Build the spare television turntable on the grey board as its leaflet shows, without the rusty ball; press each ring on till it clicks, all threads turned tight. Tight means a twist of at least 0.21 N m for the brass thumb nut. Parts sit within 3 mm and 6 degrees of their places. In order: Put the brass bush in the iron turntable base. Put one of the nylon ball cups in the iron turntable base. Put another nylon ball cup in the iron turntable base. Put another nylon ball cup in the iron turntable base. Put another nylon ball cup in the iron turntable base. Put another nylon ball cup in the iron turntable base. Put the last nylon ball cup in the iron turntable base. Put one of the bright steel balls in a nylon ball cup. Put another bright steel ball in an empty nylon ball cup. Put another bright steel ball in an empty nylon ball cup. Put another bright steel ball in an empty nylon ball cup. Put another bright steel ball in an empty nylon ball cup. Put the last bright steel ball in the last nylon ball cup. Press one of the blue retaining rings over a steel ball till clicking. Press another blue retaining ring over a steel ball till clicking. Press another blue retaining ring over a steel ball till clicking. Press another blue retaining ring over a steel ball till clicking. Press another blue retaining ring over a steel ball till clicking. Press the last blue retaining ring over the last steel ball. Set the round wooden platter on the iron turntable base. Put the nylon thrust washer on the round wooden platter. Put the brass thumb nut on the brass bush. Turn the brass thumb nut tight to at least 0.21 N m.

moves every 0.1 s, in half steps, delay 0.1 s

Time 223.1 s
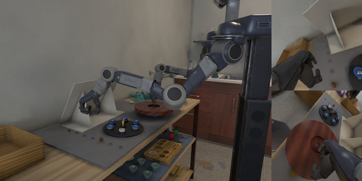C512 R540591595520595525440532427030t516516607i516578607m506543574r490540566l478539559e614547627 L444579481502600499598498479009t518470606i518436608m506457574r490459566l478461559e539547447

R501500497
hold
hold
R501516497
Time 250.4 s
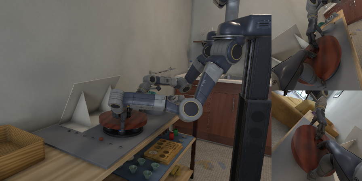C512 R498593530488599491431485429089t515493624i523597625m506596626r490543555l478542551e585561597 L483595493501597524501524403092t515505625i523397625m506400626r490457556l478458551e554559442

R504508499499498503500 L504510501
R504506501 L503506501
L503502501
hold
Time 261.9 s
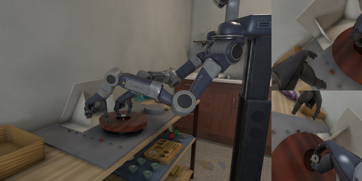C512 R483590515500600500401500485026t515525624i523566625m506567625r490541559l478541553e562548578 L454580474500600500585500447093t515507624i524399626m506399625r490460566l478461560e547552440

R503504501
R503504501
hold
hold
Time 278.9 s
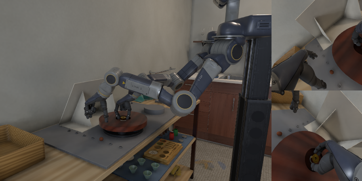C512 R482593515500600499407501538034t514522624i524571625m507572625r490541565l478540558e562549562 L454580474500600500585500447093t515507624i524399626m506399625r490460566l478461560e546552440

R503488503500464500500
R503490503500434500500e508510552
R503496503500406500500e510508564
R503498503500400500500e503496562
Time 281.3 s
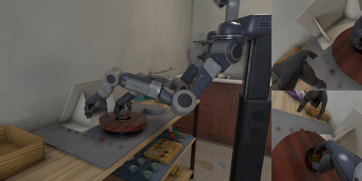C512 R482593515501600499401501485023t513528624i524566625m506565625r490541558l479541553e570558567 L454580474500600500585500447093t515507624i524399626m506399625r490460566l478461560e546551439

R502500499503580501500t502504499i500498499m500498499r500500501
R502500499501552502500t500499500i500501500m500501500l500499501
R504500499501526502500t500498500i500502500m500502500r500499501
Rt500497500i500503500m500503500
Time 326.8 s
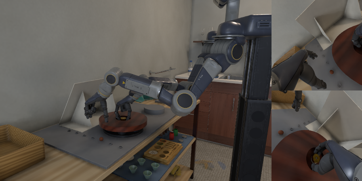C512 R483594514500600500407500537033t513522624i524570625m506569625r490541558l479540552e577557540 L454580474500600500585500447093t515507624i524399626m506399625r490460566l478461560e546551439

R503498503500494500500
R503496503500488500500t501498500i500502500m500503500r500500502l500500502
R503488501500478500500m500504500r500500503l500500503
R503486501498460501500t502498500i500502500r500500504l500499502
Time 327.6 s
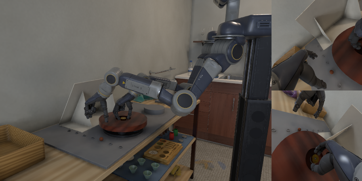C512 R483593514501600501403501476038t515520624i524573625m506573625r490541564l478540556e578561547 L454580474500600500585500447093t515507624i524399626m506399625r490460566l478461560e546551439

R503498501498402501500e459476522
R503496501498400501500t500504500i500496500m500495500l501499502
R502496499498400501500l501499502
R503500501498412501500t500504500i500496500m500495499
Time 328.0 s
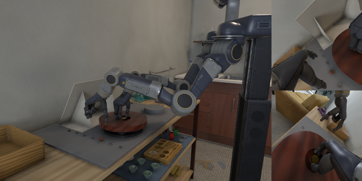C512 R482593514501600501445501417033t515522624i524571625m506570626r490541566l479539559e570556553 L454580474500600500585500447093t515507624i524399626m506399625r490460566l478461560e546552439

R503506503498436501500t500499500i500496500m500496500
R503510501498468501500t500499500i500501500m501500500
R504504501500502500500t501505500i500499500m500498500l500500499
R505500503500536500500t501511498i499496499m500496498r500500497l500500498
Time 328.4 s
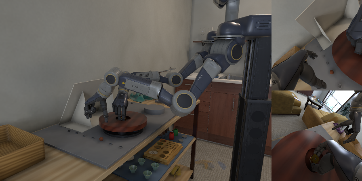C512 R482594514500600500480500402030t515522624i524568625m506566625r490541566l479539560e559544555 L454580474500600500585500447093t515507624i524399626m506399625r490460566l478461560e546552439

R504500501500570500500t501515497i499493499m500494498l501500497
R504500501499592498500m500495498r500500497
R504498499500600500500t503513497i500495499m500494498r500500497l501501497
R504500499500602500500t504513497i499494498m499493498e554536472
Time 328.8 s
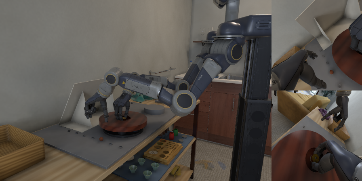C512 R482594515501600501432501427024t513527624i523566625m506565624r490541563l479539557e570556554 L454580474500600500585500447093t515507624i524399626m506399625r490460566l478461560e546552439

R504500499500602500500r500500497l500500498
R503500497500602500500r500500497l500500498
R503500497501602502500
R504498499501592502500t503508498i500497499m500496499
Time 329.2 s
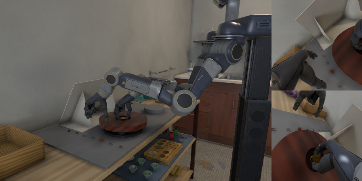C512 R482594515501600499400501504023t512527624i523565625m506564625r491541559l479540553e579561545 L454580474500600500585500447093t515507624i524399626m506399625r490460566l478461560e546551439

R504498499501566502500t501501500i500499500m500499500r500500501l500500501
R503498497502540499500t501498500i500501500m500501500
R503498497502518499500t502497500i500503500m500502499
Rt502497500i500504500m500502499
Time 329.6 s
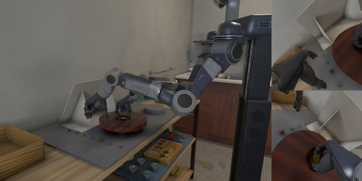C512 R482594514501600500407501536027t512525624i523566625m506567625r491540560l479540554e577558541 L454580474500600500585500447093t515507624i524399626m506399625r490460566l478461560e546551439

hold
Rm500501500
hold
R503498501498496501500
R503496503498488501500t501498500i500502500m500503500r500500502l500500502
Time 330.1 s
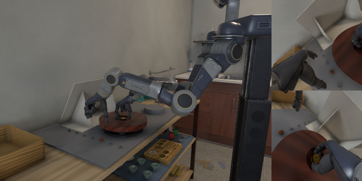C512 R483594514500600500407500537032t513522624i524570625m506569625r491541560l479540554e577557540 L454580474500600500585500447093t515507624i524399626m506399625r490460566l478461560e546551439

R501488504500476500500m500504500l500500503
R501486502500458500500t501499500i500502500r500500502l500500503
R503492501500432500500r500500502
R503498503500410500500t501499501i500501501l500500502
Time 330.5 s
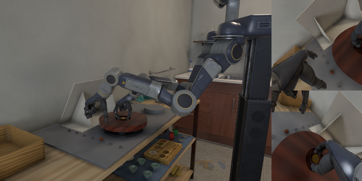C512 R482593514501600500402501518037t514521624i524572625m506573625r491540562l478540557e578559543 L454580474500600500585500447093t515507624i524399626m506399625r490460566l478461560e546551439

R503498503500400500500m501500501r499500502
R503498501498398501500t501500500r499500502
R501498502498400501500r500500502l501500501
R501496502498400501500t500508500i500492500m500494500r500500502
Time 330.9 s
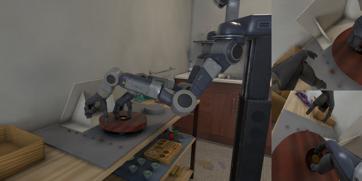C512 R483593514501600501414501449038t515520625i524573626m506573626r490540564l478540559e576560550 L454580474500600500585500447093t515507624i524399626m506399625r490460566l478461560e546551439

R503496501498400501500t500512500i500487499m500487499
R503500501497410499500t500511500i500493499
R503506501497434499500t500499500i500495500m500495500
R504510501498460501500t498513496i499494498m499497498r500500499
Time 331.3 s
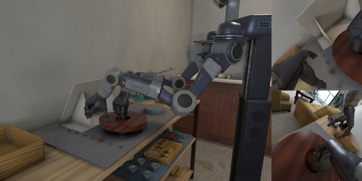C512 R482593515500600501475501403024t518525626i524564626m507564626r490540566l479539559e559544555 L454580474500600500585500447093t515507624i524399626m506399625r490460566l478461560e546551439

R504510501500482500500t498527491i498488496m499492496r500500497l500500497
R503504503500498500500t500540483i497483493m499486493
R503504501500516500500r500500497
R503502501500532500500t499537484r500500497l501501498
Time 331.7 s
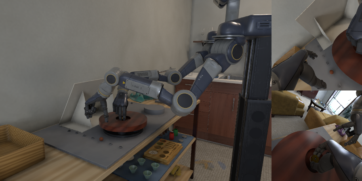C512 R483594515500600500486500401022t519526624i523563625m506563625r490540564l479540557e558542555 L455580474500600500585500447093t515507624i524399626m506399625r490460566l478461560e546551439

R503502501500542500500l501501498
R500502500500546500500m500485493r500500497l500501498
R500502500500546500500
R498502501500546500500t504536485r500501497l500500498
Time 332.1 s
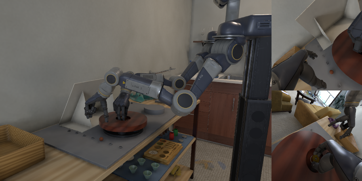C512 R483594515500600500460500408021t514527624i523562625m506565625r490540560l479541555e565551555 L455580474500600500585500447093t515507624i524399626m506399625r490460566l478461560e546551439

R498502501500548500500
R497502503500548500500t509535486i498486495m499483493r500501498l500501498e529522484
R497502503500548500500
R497502503502548499500
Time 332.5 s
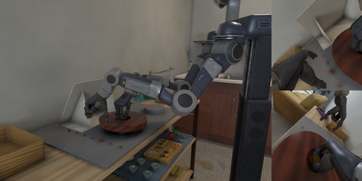C512 R483594514500600500432500427021t509527624i524561625m507566625r490541557l478541552e572558553 L455580474500600500585500447093t515507624i524399626m506399625r490460566l478461560e546551439

R499502504502548499500t512533487i497488496r500501499l500500499
R499502504500548500500i497489496
R499502504500548500500t514532488m497483493r499501499
R500502506500548500500t515531488r499501499
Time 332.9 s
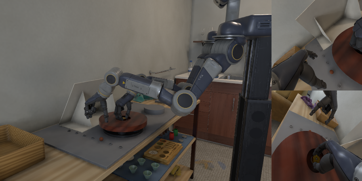C512 R483594514500600500412500453020t508528624i524560625m508566625r490542556l478542551e577561550 L454580474500600500585500447093t515507624i524399626m506399625r490460566l478461560e546551439

R498502507500550500500i497490496
R499502509502550499500
R501502508502550499500t515532487
R501502510499550498500t516533487i498490496m499481492
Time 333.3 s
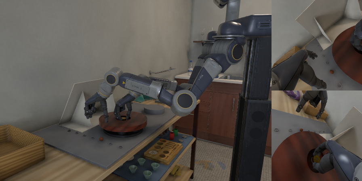C512 R483594513500600500401500485021t509528624i523559624m506567625r490543556l478542551e579561547 L454580474500600500585500447093t515507624i524399626m506399625r490460566l478461560e546551439

R501502510499552498500t516534486
R502502512502550499500t517534486m498479491
R502504514502546499500t512533486i498489496m497476490
R507504517501538497500t498507498i499495499m499486495
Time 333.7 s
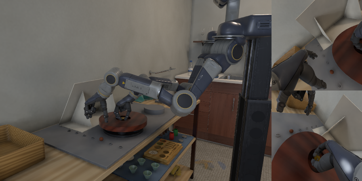C512 R481594512499600499402499522000t525548618i522556623m507565625r490543556l478542551e577558542 L454580474500600500585500447093t515507624i524399626m506399625r490460566l478461560e546551439

R514502512501524497500t492486505i500499500m501501500
R515504508501512497500t491480507i500502500m502507501
R515504508t491479507i500503500m502507501
R513506508501504497500t491478506i500504499m501507500
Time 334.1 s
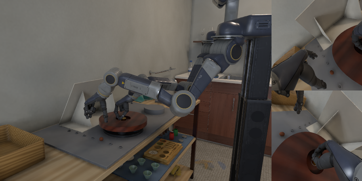C512 R481593514500600499406500535000t527548617i523559624m507567625r490543556l478542551e577557540 L454580474500600500585500447093t515507624i524399626m506399625r490460566l478461560e546552439

Rt490475506i500508500m501507500r500499501l500499501
Rt488472505i501511501m499503500r500499502
Rt486475503m499500500r500498506l501498505
Rt492490501r500499504l501499503
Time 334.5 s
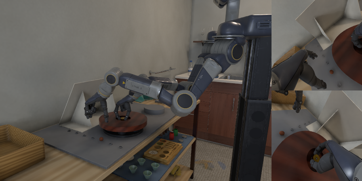C512 R483594514501600499407501536030t520525623i523568624m508573625r490542557l478541552e577557540 L455580474500600500585500447093t515507624i524399626m506399625r490460566l478461560e546551439

Rt499502500m499500500l501498503
Rt501505501m499501501r500500502l501499503
R503500503t502507500i500499500m499499500r500500505l501500504
Rt502511498i499496499m500497499r500500502l500501501
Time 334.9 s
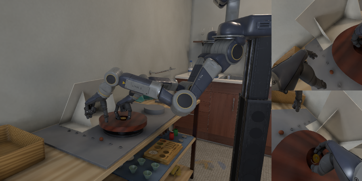C512 R482594514500600500407501536037t514519624i524572625m506571625r490541561l479538556e577557540 L454580474500600500585500447093t515507624i524399626m506399625r490460566l478461560e546551439

Rt501501500i500500501m500502501r500500502l500500502
Ri500502501m500503501r500500502
Rt500495501m500504501
Rt500498500m500504501
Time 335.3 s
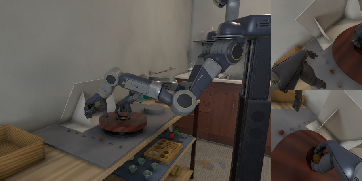C512 R483594515501600500407501536032t515524624i524571626m506570625r490540565l478539559e577557540 L454580474500600500585500447093t515507624i524399626m506399625r490460566l478461560e546551439

hold
R501498504500496500500m500504501
R501496504500488500500t500499500i500501500m500506500
R501490504501480502500
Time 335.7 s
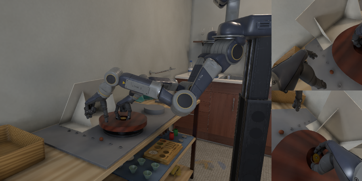C512 R483594514501600500406501535035t515522624i524572626m506571625r490541566l478539560e577557541 L454580474500600500585500447093t515507624i524399626m506399625r490460566l478461560e546551439

R501488502500466500500m500506500
R503494501500442500500t500499500m500501500
R504496501498424501500m500498500
R505498503498416501500m500497500
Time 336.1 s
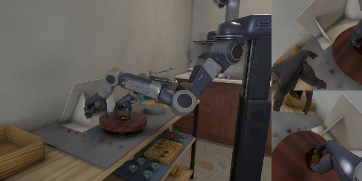C512 R482593515501600500400501501039t515521624i524573626m506576625r490541566l478539560e579561546 L454580474500600500585500447093t515507624i524399626m506399625r490460566l478461560e546551439

R503498501498416501500t500507500i500492500m500494500
R503500501500416500500t500512500i500487500m500488500
R500500500500424500500t500511500i500493500m500488500
R503506501498446501500t500499500i500498499m500495500
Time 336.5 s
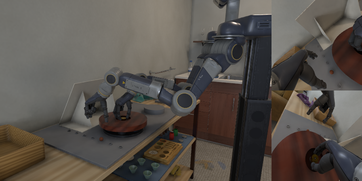C512 R483593515501600501419501442025t516526625i524565626m506567626r490541566l478539560e574559552 L454580474500600500585500447093t515507624i524399626m506399625r490460566l478461560e546551439

R503510501498468501500t499512497i499492498m500497498r500500499l500501499
R504510501499484498500t499527491i498485496m500492496r500500497l501501498
R504506501499498498500t502538484i497480493m499486493l501500497
R504504501500516500500t503538483i497480492r500500497l501500497
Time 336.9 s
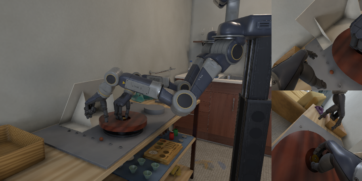C512 R482594515500600500433500426023t516526625i524564626m506564625r490541564l479539558e571557553 L454580474500600500585500447093t515507624i524399626m506399625r490460566l478461560e546551439

R504504501500530500500t503538484i497479492m500486494r500500497
R503504501499538498500r500500497l501501498
R503504501499542498500t506537484m500485494r500500497l500501498
R503504501500544500500t508536485i495481493l500500498
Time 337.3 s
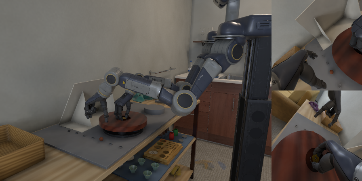C512 R482594515500600500418500443022t511527624i526562626m507565625r490540561l479540555e575560552 L455580474500600500585500447093t515507624i524399626m506399625r490460566l478461560e546551439

R503504501500544500500t510534487i495483494m498485494r500501497l500500498
R501504504502544499500t512532487i496485494m498486494l500501498
R500504506502544499500t513531488i497486495r500501498l500501498
R501504508502546499500t511530489i498488496r500501498
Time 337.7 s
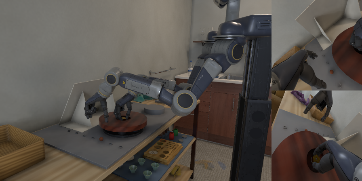C512 R483594514500600500406500467021t511527624i524560625m506566625r490541558l479540553e578561550 L455580474500600500585500447093t515507624i524399626m506399625r490460566l478461560e546551439

R501504510500546500500t511531488l500501499
R501504510499546498500t512531488m499484494r500501499
R501504510501546497500
R502504512502548499500t515530489m499482493
